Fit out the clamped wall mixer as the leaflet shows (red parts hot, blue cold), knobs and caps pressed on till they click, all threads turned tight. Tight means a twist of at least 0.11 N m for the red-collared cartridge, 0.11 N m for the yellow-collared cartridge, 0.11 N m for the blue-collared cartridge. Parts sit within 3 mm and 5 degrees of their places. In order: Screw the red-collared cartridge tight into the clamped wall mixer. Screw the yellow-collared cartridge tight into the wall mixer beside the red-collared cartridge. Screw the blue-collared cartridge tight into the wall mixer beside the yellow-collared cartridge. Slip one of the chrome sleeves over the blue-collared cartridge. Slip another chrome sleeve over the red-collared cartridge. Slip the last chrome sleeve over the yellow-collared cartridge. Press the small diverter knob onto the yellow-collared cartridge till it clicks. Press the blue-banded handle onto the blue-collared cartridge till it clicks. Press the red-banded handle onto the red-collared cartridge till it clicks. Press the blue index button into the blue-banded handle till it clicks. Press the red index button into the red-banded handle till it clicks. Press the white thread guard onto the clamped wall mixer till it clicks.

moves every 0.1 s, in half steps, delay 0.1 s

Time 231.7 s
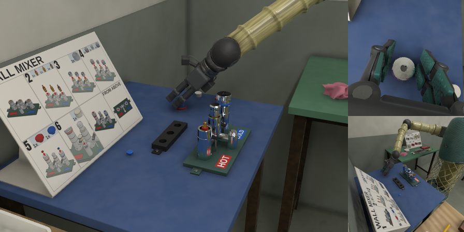C526 R506624537439574529542500591048e644522546

hold
hold
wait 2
R500498500500500500460
R500498500500500500460
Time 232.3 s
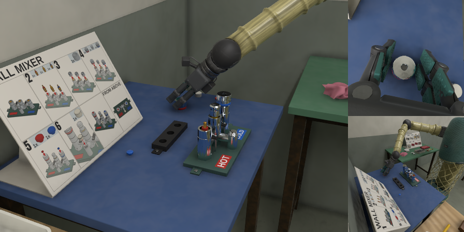C526 R507624537439574529542500591048e644522546

R500500500500500500460
R500500500500500500462
hold
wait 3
R500464492500498500500
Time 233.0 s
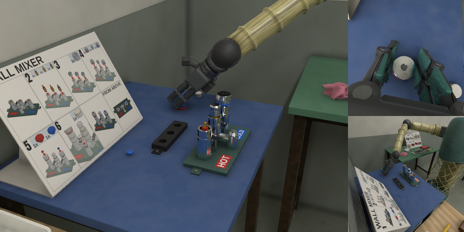C526 R507624537439574528542500591038e644522546

R502428480500494500500
R509414457500494500500
R513420435500494500500
R514432419500492500500
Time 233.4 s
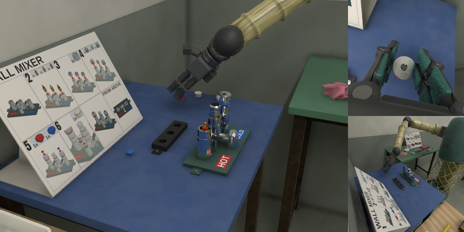C526 R508609531437573526539500592038e647511546

R513442413500492500500
R515452405500492500500
R518458402500492498500
R518464400500492498500
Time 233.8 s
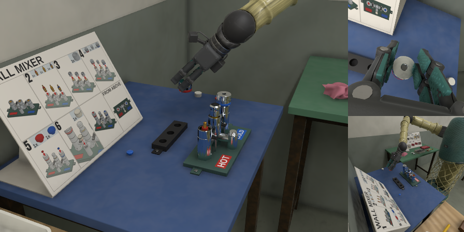C526 R511597511436573523533500594038e647502543

R518466398498492500500
R518470398498492500500e484482480
R516476397500492500500
R517482395500492500500
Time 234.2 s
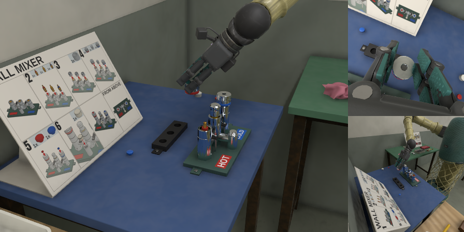C526 R515590489435573519528500596038e643497538

R519486396500494500500
R519494394500492500500
R518506400500492500500
R513524425500494500500
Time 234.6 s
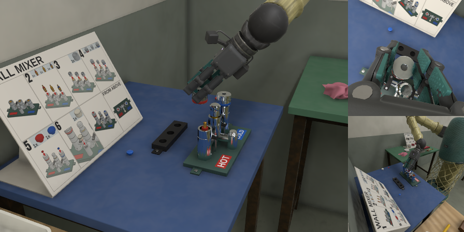C526 R519588465434573515522500598038e636494531

R507536453500496500500
R502526478498496500500
R501510494
hold
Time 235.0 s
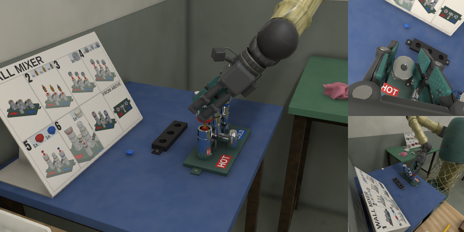C526 R520594456433574513519500598038e632498529

hold
hold
R500502500
R502504500
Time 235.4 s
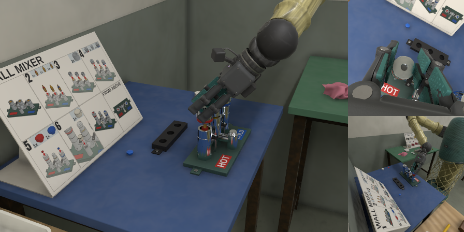C526 R521594457433574513519500598038e632498529

R502506498
R500508498
R500512500
R500512500
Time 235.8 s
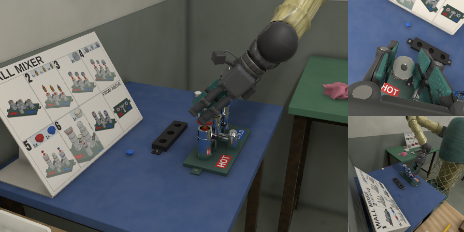C526 R521596457433574513519500598038e631499529

R500512500
R500512500
R500510498
R500510498
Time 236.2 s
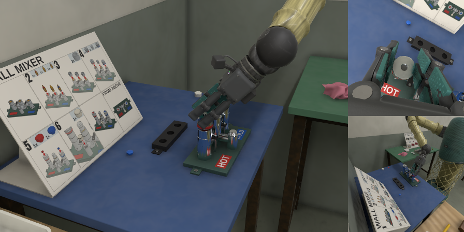C526 R521599456433574513519500598038e631501529

R500510500
R500514500
R500518500
hold
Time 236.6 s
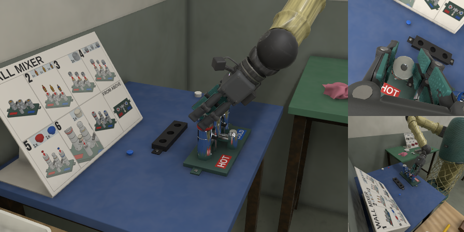C526 R521599457433573513519500598038e631501529

hold
R500506500
R500496500
R500494500
R500494498
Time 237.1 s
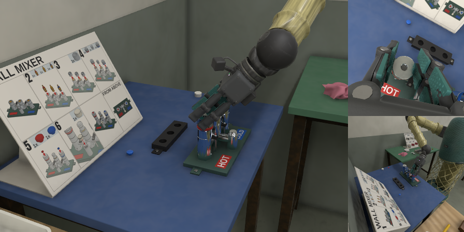C526 R521599457433574513519500598038e631501529

hold
hold
R500498500
hold
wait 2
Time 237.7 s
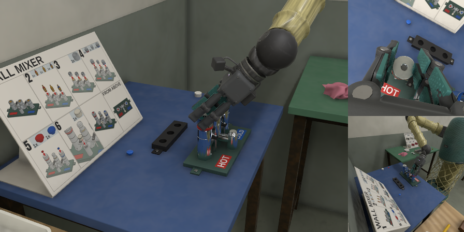C526 R521599457433573513519500598038e631501529

R500500500
hold
hold
hold
R500500500500500500510
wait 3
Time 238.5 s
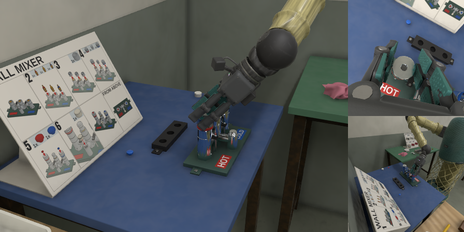C526 R521599457433573513519500598048e631501529

hold
hold
R500466498
R494436499500500500494
R475448503
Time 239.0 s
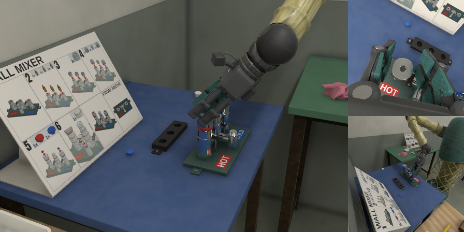C526 R520592457433573513519500598047e632496529

R450480506500498500490
R426516512500496500500
R416538514502494500496
R416550512502494502500
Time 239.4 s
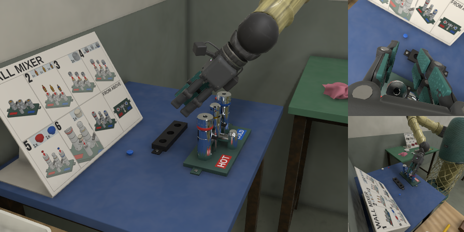C526 R506594459433574511516500599032e627499524

R420554513
R422558513500496502500
R422560513500494502500
R422562513
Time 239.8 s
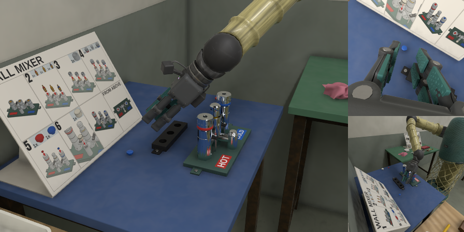C526 R488606462432573509513500599032e617512518

R424560511502496502500
R435554508502496502500
R452544507500496502500
R475526505500498502500
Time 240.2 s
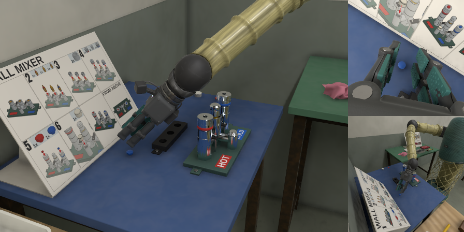C526 R473618464432573507511500599032e609523510

hold
R500498500
hold
R500504500500500502495
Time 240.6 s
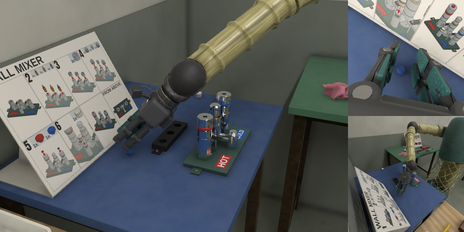C526 R472619465431572507510500599032e609524510

R500518500
R498530500
R498522500
R500508498
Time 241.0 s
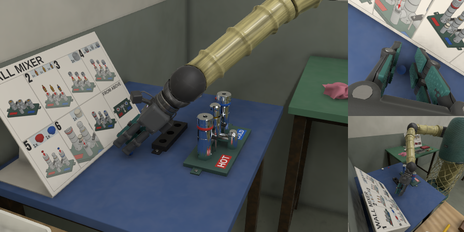C526 R472623465431572507510500599027e608528510

hold
hold
R500500500500500500473
hold
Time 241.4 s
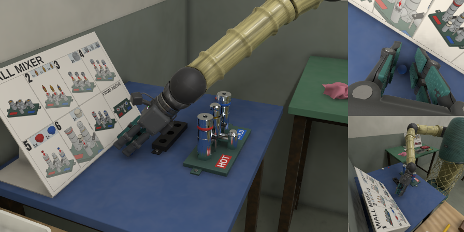C526 R472623465431572507510500599027e608528510

hold
hold
hold
hold
R511468504500502500500
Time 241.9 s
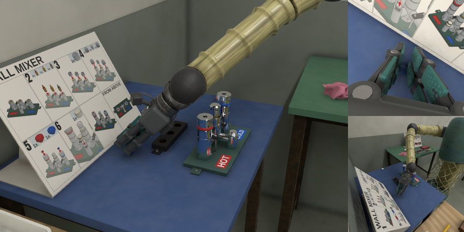C526 R472623465431572507510500599016e608528510

R526434511500504500500
R549422520500504500500
R568428526500506498500
R577436534500506498500
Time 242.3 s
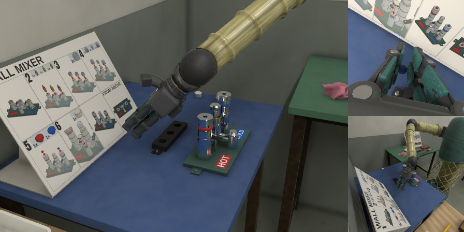C526 R482608469431572510514500599016e616515518

R581442534500506498500
R585448535500506498500
R587450536500508498500
R587454536500508500500
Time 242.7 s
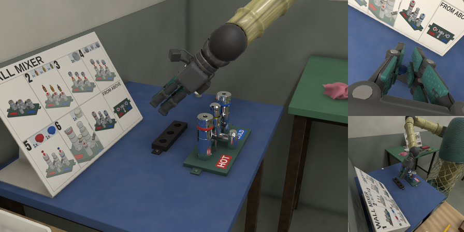C526 R501596476431572513519500598016e630504530

R589456536500506500500
R590460538500506498500
R592464539498506498500
R594474539500506498500
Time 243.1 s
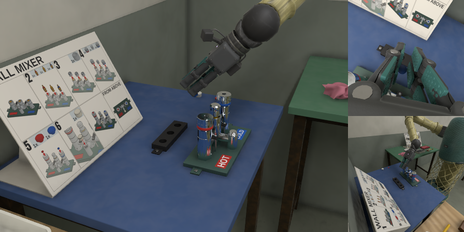C526 R520587484432571516523500597016e648496541

R590488538500508498500
R568512528
R540528516500504498500
R517524507
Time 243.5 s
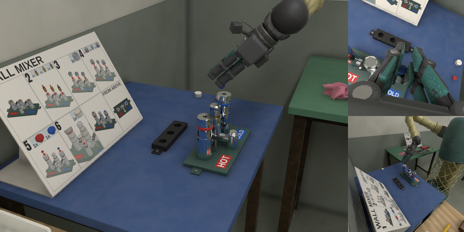C526 R535589490433572519527500596016e659495548

hold
hold
hold
R500502500
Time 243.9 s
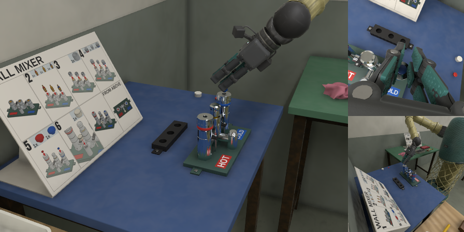C526 R536590491433572519527500596016e659495548

R500504500
R500504500
R500506500
R500510498
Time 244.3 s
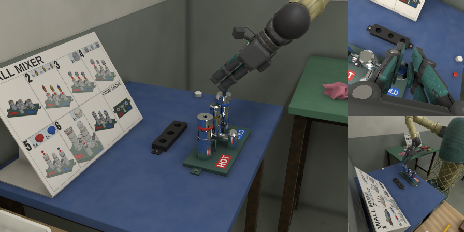C526 R536591491433572519527500596016e659496548

R500512498
R500512500
R500510500
R500512500
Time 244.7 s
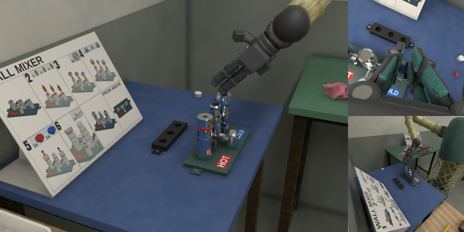C526 R536592491433572519527500596016e658497548

hold
hold
R500504500
R500498500
R500496500
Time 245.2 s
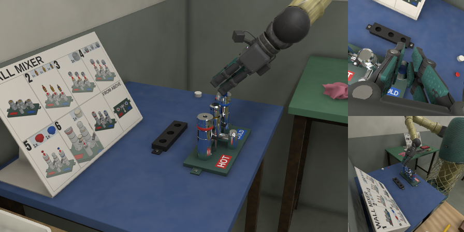C526 R536592491433572519527500596016e659497548

hold
hold
R500498498
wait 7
R500500500500500500511
hold
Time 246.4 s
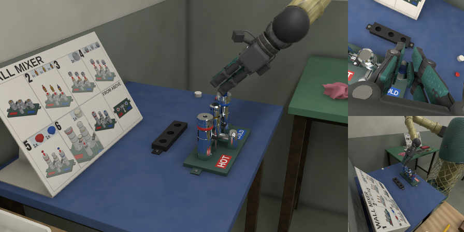C526 R536592491433572519527500596016e658497548

hold
R500500498
hold
hold
R500496502
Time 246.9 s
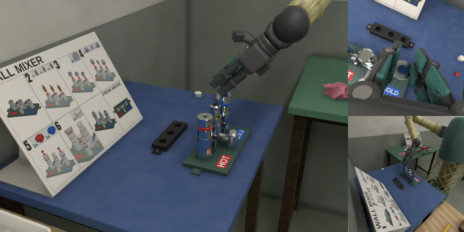C526 R536592491433572519527500596027e658497548

R501480515500502500500
R502466533498506500503
R504484562498510498500
R505512587500510498504
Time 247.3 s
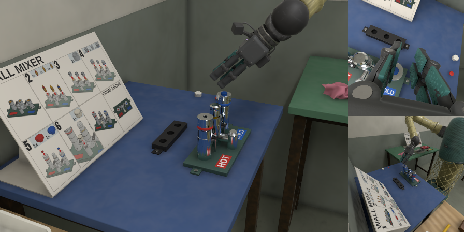C526 R537588499435573521531500595027e663495550

R503532598500512498500
R503542596498512498500
R504546593498512498500
R505548589500512498500
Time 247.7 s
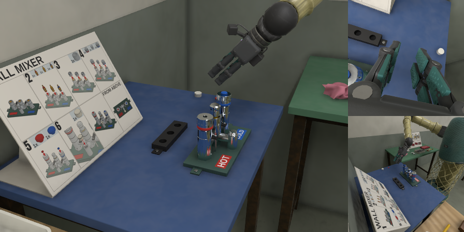C526 R537597520438574526540501592031e669500554

R505552589500512498500
R505554589500512500500
R505558589500512500500
R504558584500512498500
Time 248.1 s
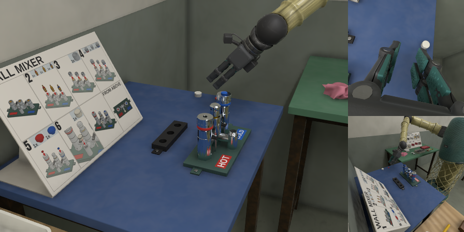C526 R538609540441575531548501588031e672508558

R503556566500510498500
R501548547500508500500
R501528525
R503508507500502500500
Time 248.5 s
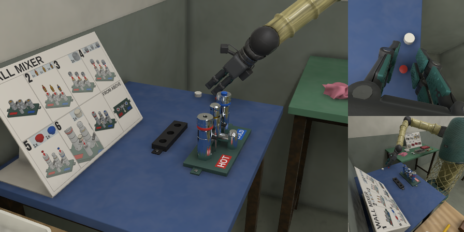C526 R539619552444575534553501585031e672515559

hold
hold
hold
hold
R498516502500500500496
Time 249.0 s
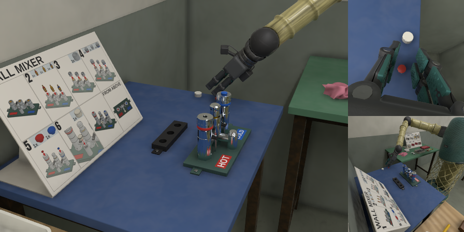C526 R539619551444575535553500585031e672515559

R495530503
R498524502
hold
hold
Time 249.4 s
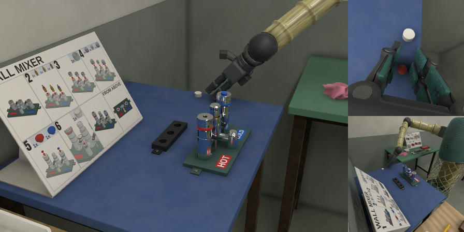C526 R539624552444575535553500585027e670517559

hold
R498500500
hold
hold
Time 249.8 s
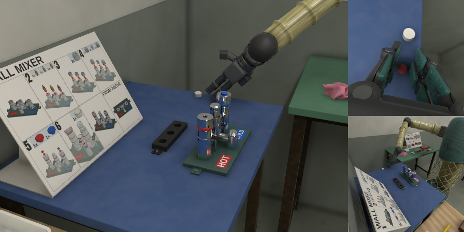C526 R539624552444575535553500585027e670517559

hold
R500498498500500498473
hold
hold
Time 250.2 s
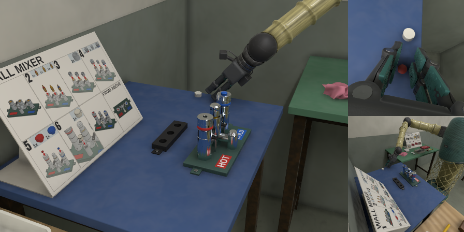C526 R539624552445576535553500585017e670517559

hold
hold
hold
R497466485500496500500
R494432468500494500500
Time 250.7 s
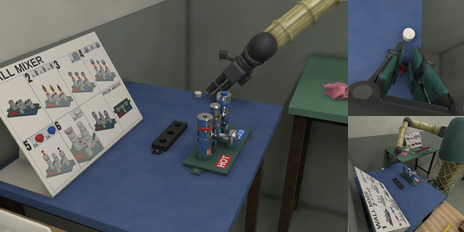C526 R538621551444576534552500585016e670515559

R491420445500492500500
R487428424500490500500
R482434415500490500500
R481440413500490500500
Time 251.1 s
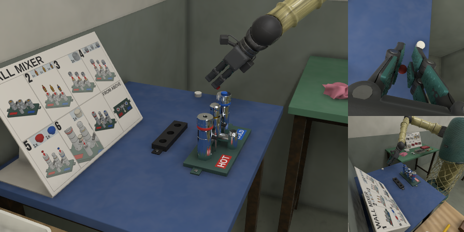C526 R536605536442575530546500589016e669505556

R482444407500490500500
R483448403500490500500
R481454402500490500500
R481458402500490500500
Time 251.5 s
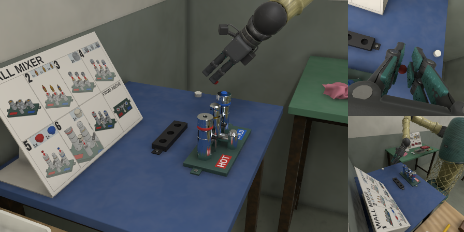C526 R532593515439575526539500592016e663497550

R479462400500490500500e461478470
R479464398498490500500
R480472396500490500500
R480476394500488500500
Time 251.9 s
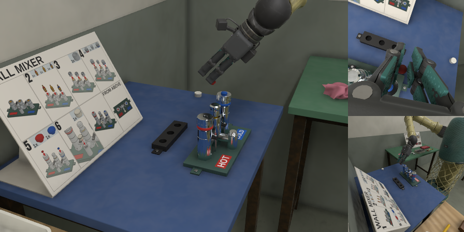C526 R527586493438575521532500595016e653491542

R480482394500488500500
R480486394500490500500
R480500394500490500500
R482512396498490500500
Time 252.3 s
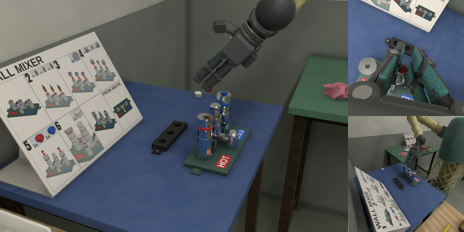C526 R523583469436575516524500597016e641489532

R485530422498490500500
R489540451500492500500
R496528477
hold
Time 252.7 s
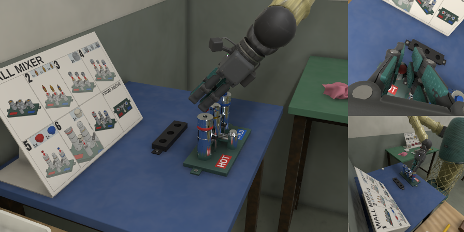C526 R520590457436576513519500598016e633493527

hold
hold
hold
R498502500
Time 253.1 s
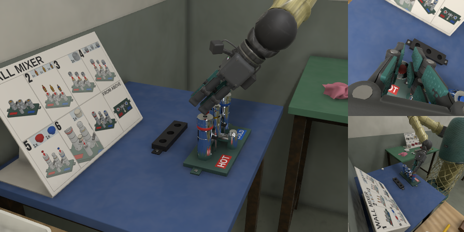C526 R520590456436576513519500598016e633493527

R498504500
R500508500
R500510500
R500510500
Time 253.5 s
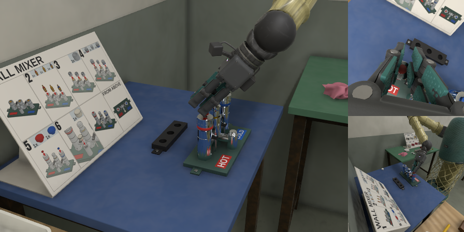C526 R520592457436576513519500598016e632494527

R500510500
R500512498
R500510500
R500512500
